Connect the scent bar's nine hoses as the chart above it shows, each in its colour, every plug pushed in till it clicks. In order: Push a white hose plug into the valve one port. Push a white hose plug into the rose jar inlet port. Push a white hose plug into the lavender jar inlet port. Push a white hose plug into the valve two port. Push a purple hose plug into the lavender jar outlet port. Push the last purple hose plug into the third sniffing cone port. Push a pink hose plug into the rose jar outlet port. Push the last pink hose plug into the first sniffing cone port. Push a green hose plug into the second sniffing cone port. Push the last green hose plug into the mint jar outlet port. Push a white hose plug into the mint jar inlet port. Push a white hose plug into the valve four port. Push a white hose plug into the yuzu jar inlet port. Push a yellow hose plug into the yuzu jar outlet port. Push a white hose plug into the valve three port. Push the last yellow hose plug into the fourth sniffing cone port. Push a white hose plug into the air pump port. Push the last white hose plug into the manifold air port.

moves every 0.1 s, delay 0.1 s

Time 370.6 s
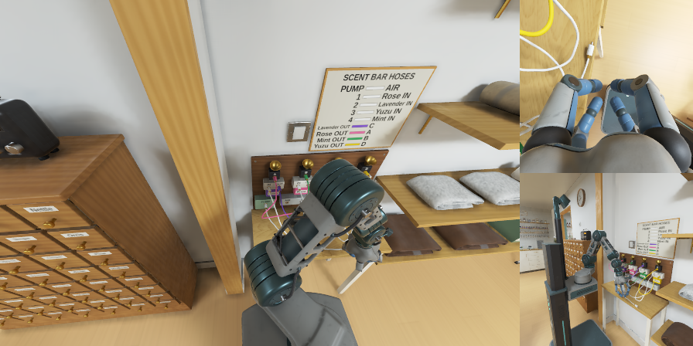C541 R608681329532594507455522414026t500477658i523500658m500523658r477500657e545561306

R522523530498508499500
R518519527498507499500
R512513520499504499500
R507508513499502499500
R503503506
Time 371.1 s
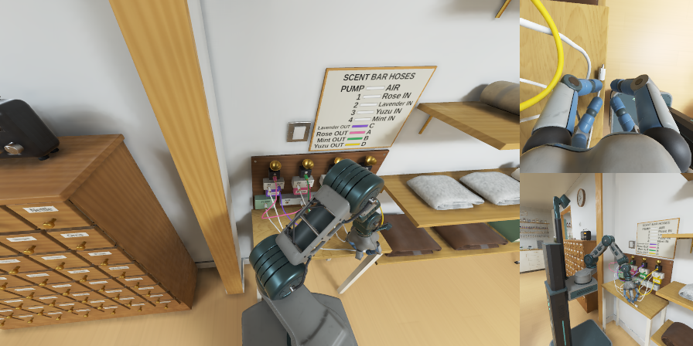C542 R618691341533594500445519419026t500477658i523500658m500523658r477500657e558571321

R501501503
R500500501500500500500
hold
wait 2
R501501501500501501500
R502503501500503502500
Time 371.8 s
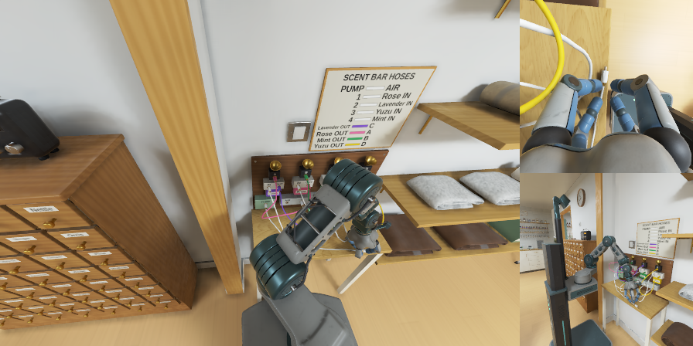C541 R619691343533594499444519419026t500477658i523500658m500523658r477500657e559572322

R504506502500505504500
R505508503500507505500
R506510503500507506500
R505510503500506506500
R504509502500504505500
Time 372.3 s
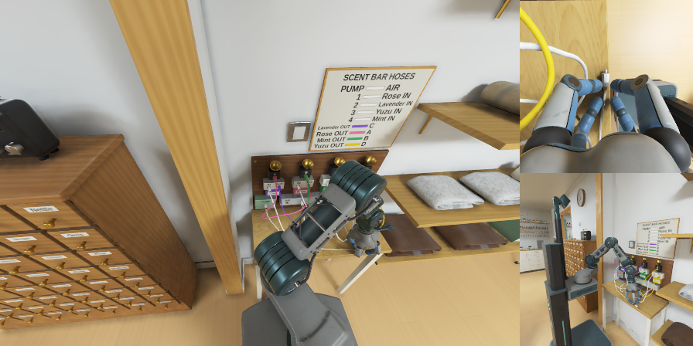C541 R621695344525597496435514426026t500477658i523500658m500523658r477500657e564575325

R503507501500501504500
R502504500500500503500
R501504500
hold
hold
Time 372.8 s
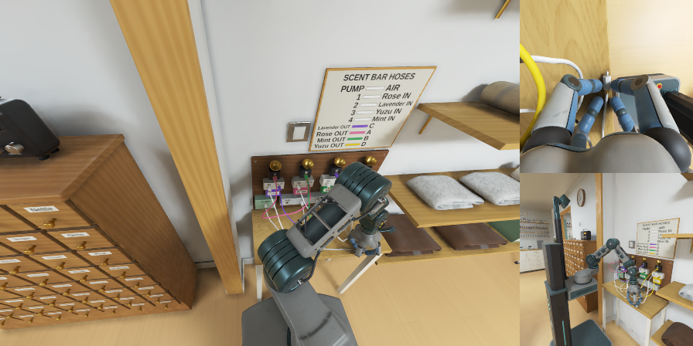C541 R622697345519598495432510427026t500477658i523500658m500523658r479500656e568578327

hold
Rt500506500i494500500m500494500r502500502
hold
Rt500506499i494500499m500499499r502500501
Rt500506500i493500500r503500501
Rt500501500i499500500r503500501
Ri499500499r503500501
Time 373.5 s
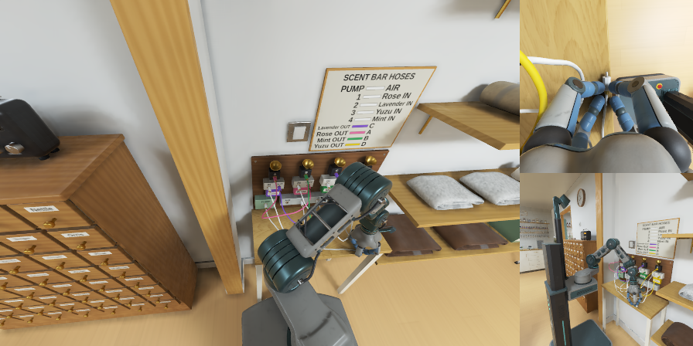C541 R622697345519598495432510427019t500483658i518500658m500522658r483500657e569578327

Rt500499499r504500501
Rr504500500
Rr504500500
Rr504500500
Rr504500500
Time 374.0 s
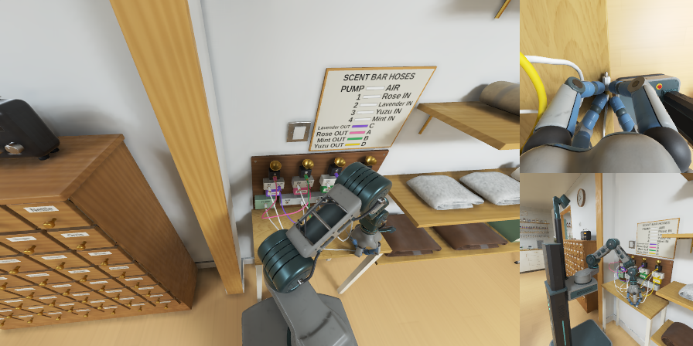C541 R622697345519598495432510427020t500483657i518500658m500522657r489500657e568578327

Rr505500500
Rt500505498i491500496m500492497r507500496
Ri490500496
Rt500505498m500492497r506500496
R500500500i491500496
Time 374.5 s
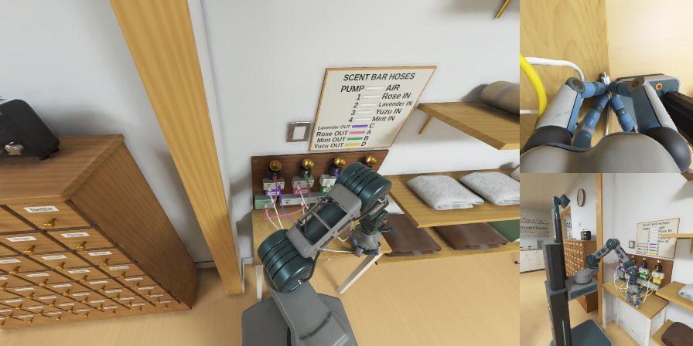C541 R622698345519598495432510427017t500484657i518500658m500521657r492500657e568578327

R499498500500500499500
R498495500500500497500
R497492499500499495500i493500497m500496498
R496488499500497493500t500505498i492500496m500496498r506500497
R495486499501496492500t500506497i491500495m500495497r507500496
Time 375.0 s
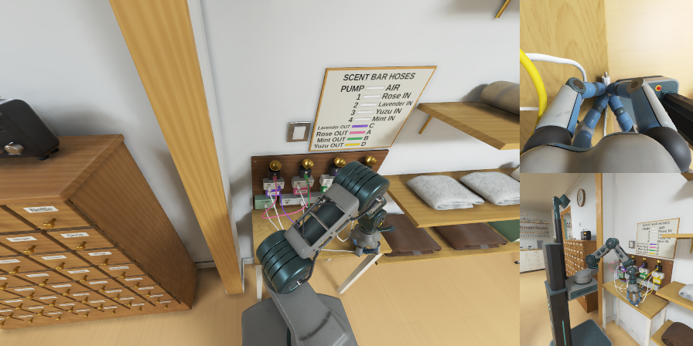C542 R621696344523597495433512427012t500485657i515500657m500516655r494500656e566577326

R495487498500496492500i490500495m500494497r508500495
R496490498500497493500t500507496i488500494m500493497r509500495
R498493499500498495500t500508496i487500494m500493497r510500495
R499496499t500509496i486500493m500492496r510500494
Rt500510495i485500492m500491495r511500493
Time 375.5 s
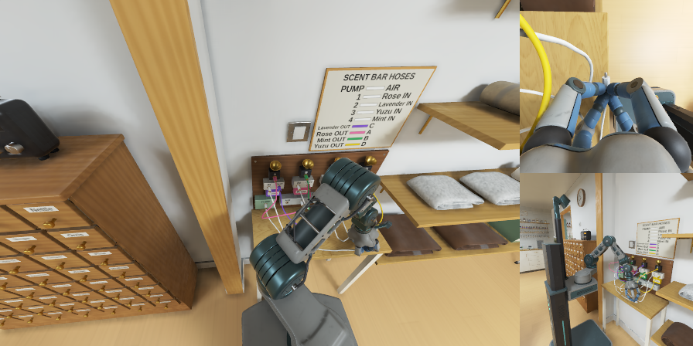C541 R619690344535593498440521423010t500485657i514500657m500514654r495500655e558572323

Rt500511495i484500491m500490495r512500492
Rt500512494i482500490m500489494r513500491
Ri481500489m500488493r514500490
Rt500513493i480500489m500487493r515500490
R501502500501500501500t500514492i479500487m500486492r516500489
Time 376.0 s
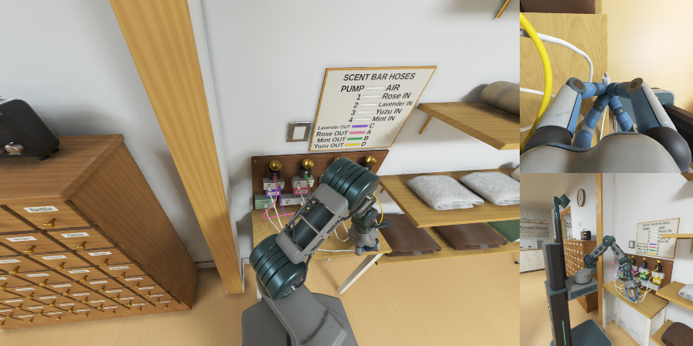C541 R619689343536593498440521423009t500485657i514500657m500513654r496500655e557572323

R502505500502500504500t500513493i481500489m500487493r514500491
R504509500502500507500t500515492i477500486m500484491r517500488
R506511502503500509500t500516491i476500485m500483490r518500487
R505510506503500508500r519500487
R503507509502501505500t500518490i474500483m500481488r520500485
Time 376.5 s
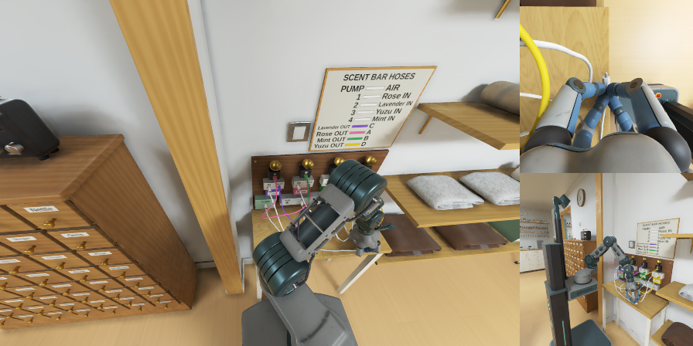C541 R620693344527596500438518424009t500485657i514500657m500513654r497500654e563574323

R501506510500500504500t500513494i481500489m500488494r513500492
R501506509500500504500t500511494i484500491m500491495r509500494
R501505505
R501503501500500502500m500490495
hold
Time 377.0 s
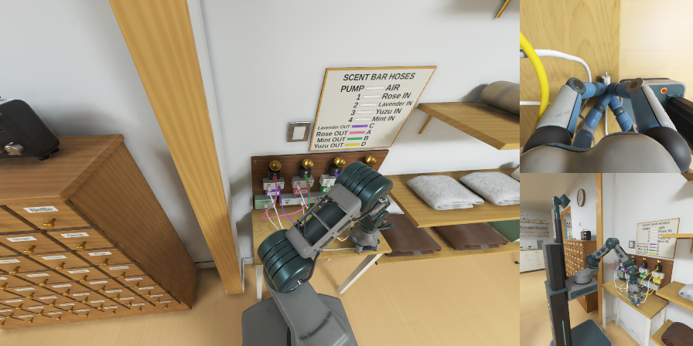C542 R621696348520598501436514424010t500485657i514500657m500514654r499500654e568577325

R501501500t500513493i480500488m500486492r513500491
Rt500516492i477500486m500483490r516500489
Rt500517491i475500485m500481489r517500488
hold
Rt500515492i478500486m500484491r513500490
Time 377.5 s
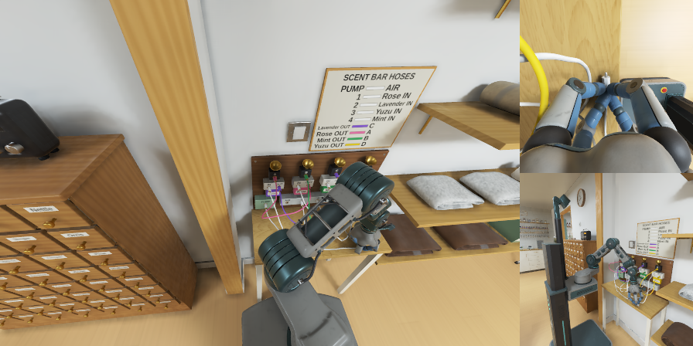C541 R622697348519598501436513424009t500485657i514500657m500513654r499500653e569577326

Rt500506496i489500493m500494497r500500498
Rt500496500i503500499m500505502r484500503
Rt500492500i509500500m500509503r478500504
Rt500492501i510500501
Rt500495501i507500502
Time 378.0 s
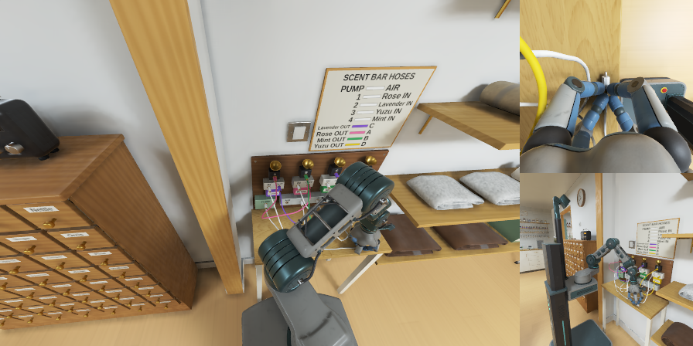C541 R622697348519598501436513424017t500482657i516500656m500517656r488500655e569577326

Rr496500501
hold
R499499500500500499500e496501498
R498498500e493500497
R497496500500500498500
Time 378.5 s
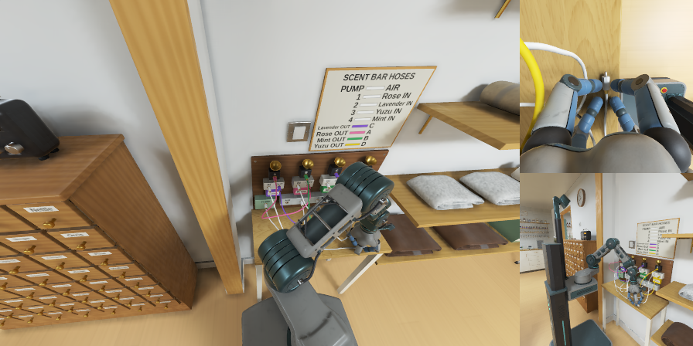C541 R621697348519598501436514424026t500477658i524500658m500522657r477500657e568577325

R497494500500500497500
R496494499500500497500
R496495500500500497500
R497497500
hold
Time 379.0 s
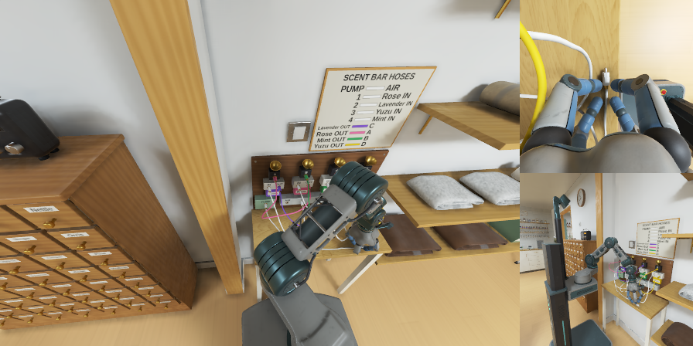C541 R620694348524597502437517424026t500477658i524500658m500522657r477500657e564576324

hold
hold
R501501500500499500500
R503503499500498500500
R504505499500497501500
R504506500500497502500
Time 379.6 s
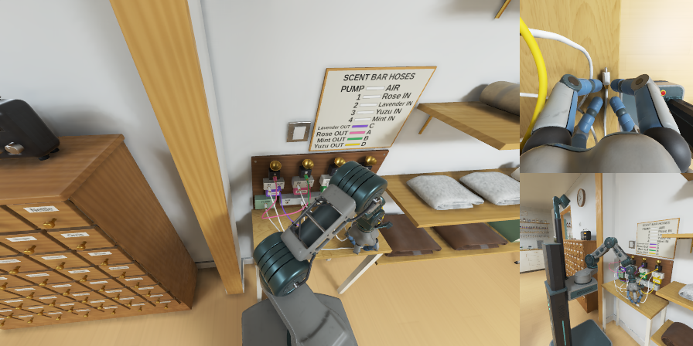C541 R620694348524597502438517423026t500477658i524500658m500522657r477500657e564576324

R503507500500498503500
R503507500500499503500
R502505500500500503500
R501504500500500502500
hold
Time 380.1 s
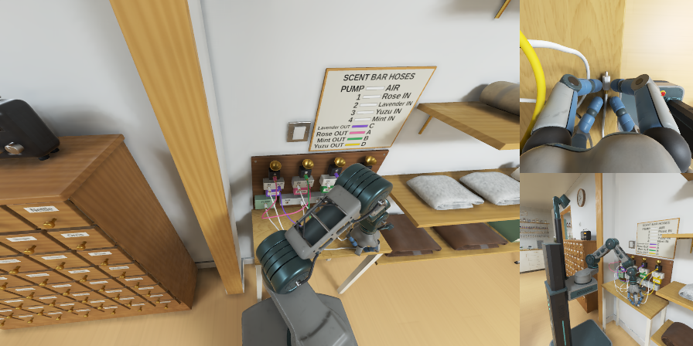C541 R621697348519598502440514421026t500477658i524500658m500522657r478500657e568578325

Rm500501501
Rm500502501r499500501
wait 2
Rt500505500i494500500m500496501r504500501
hold
Rt500505499i494500499m500496500r504500500
Rt500505500i494500499m500495500r505500500
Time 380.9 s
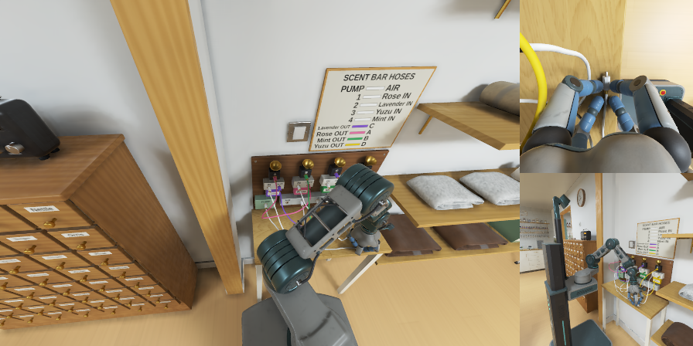C541 R622697348518598503440513421020t500480658i520500658m500519657r481500657e569578325

Rt500505500i494500499m500496500
Rt500499500i499500500m500496500r504500500
Rm500496501r504500501
Ri501500499m500496500r504500500
Rm500495500r505500500
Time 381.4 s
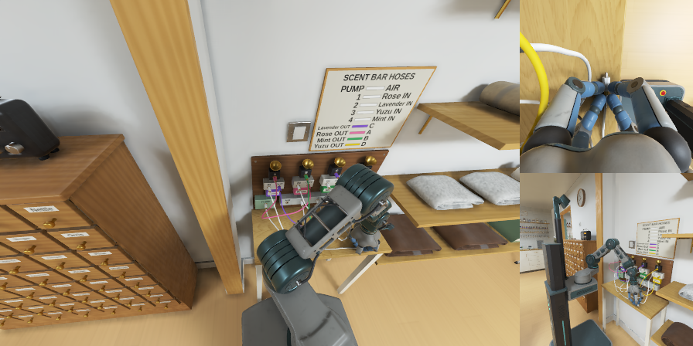C541 R622697348519598503440514421012t500482657i517500658m500513657r486500657e569578325

Rm500494499r506500499
Rm500494499r506500499
Rm500493499r507500499
Rt500508496i488500494m500484491r516500491
Rt500517491i474500485m500471481r529500481
Rt500517491i475500485m500470479r530500479
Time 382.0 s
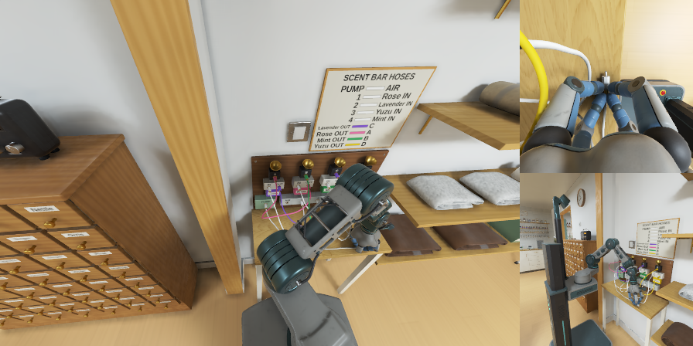C541 R622697348519598503440513421009t500483656i515500656m500511659r488500659e568578325

Ri475500485m500470479r530500479
R500503499t500517491i475500484m500469478r531500478
R499502499t500517490i474500483m500468477r532500477
R499499498500500499500t500518489i473500482m500467476r532500476
R498496497500499497500t500519489i472500481m500466475r533500475
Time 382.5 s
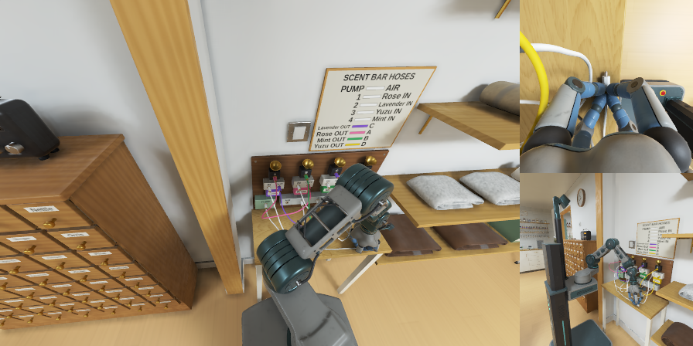C541 R622697348519598503440514421006t500485656i514500656m500510659r489500658e568578325

R498493494501498495500t500520488i471500480m500466474r534500474
R497491489501498494500i470500479m500465473r535500473
R498491486501497494500t500521487i469500478m500464472r536500472
R498493484500496495500i468500477m500463471
R498495486500497496500
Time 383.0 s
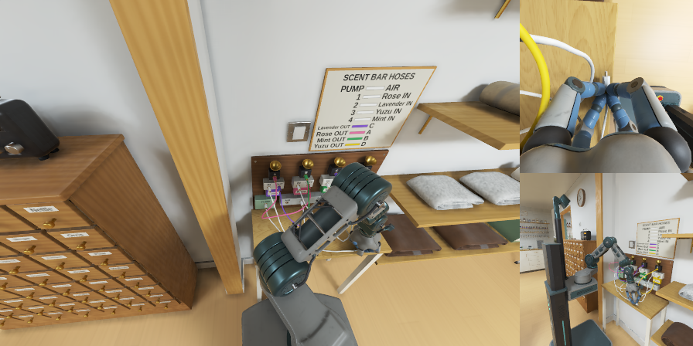C541 R621694344527596505444520419006t500484656i514500656m500510659r489500658e563574321

R499497490500498497500
R499498495500499498500
R501499498
hold
hold
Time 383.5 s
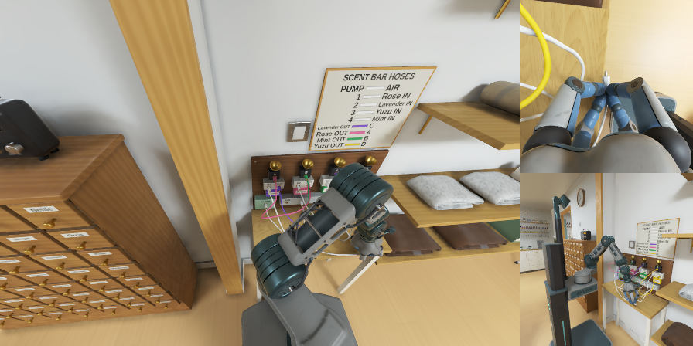C541 R620692339532595506448523418006t500484656i514500656m500510659r490500658e561572318

hold
hold
R497496497500498499500t500525484i464500472m500459465r541500466
R494492493501496498500t500527482i461500468m500456461r543500461
R489484486501493497500t500528481i460500467m500456460r544500460
